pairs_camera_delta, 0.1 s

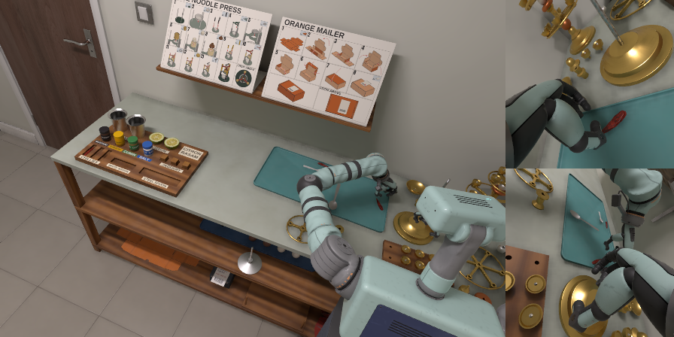R 620 218 1192, -8 72 69, -55 -61 57, 32, tips 13 8 93, 13 70 94, 5 37 63. L 545 116 1371, -10 71 70, -99 2 -16, 11, tips 15 -23 90, 15 -56 91, 5 -37 62. Base. Camera 1056, 9 -71 -70

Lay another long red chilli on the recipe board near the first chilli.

R: position x=+0 y=+0 z=-1 grip=-14 thumb thumb_x=+1 thumb_y=+11 thumb_z=-3 index index_x=+1 index_y=-10 index_z=-3 middle middle_x=+0 middle_y=+0 middle_z=+0 | L: position x=+1 y=+4 z=+9 rotation rx=+0.6 ry=-0.1 rz=-0.4 grip=+1 thumb thumb_x=+0 thumb_y=+0 thumb_z=+0 index index_x=+0 index_y=+0 index_z=+0 middle middle_x=+0 middle_y=+0 middle_z=+0 | base forward=+0 left=+0 turn_left=+0.0
